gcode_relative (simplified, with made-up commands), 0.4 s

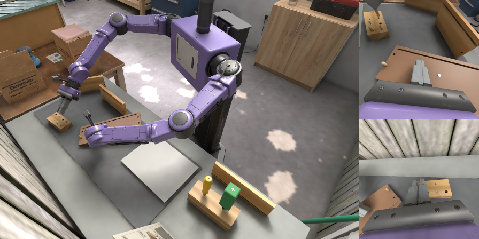R 743 -125 873, 67 45 -59, 54 -84 -3, 6. L 614 20 824, -7 -77 -63, -100 8 0, 0. Base. Camera 614 773 1624, -35 -58 -74, -87 48 4

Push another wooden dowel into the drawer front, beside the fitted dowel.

T1 G91 G1 X-31.0 Y29.1 Z4.8 A3.2 B2.9 C15.8 S0.0
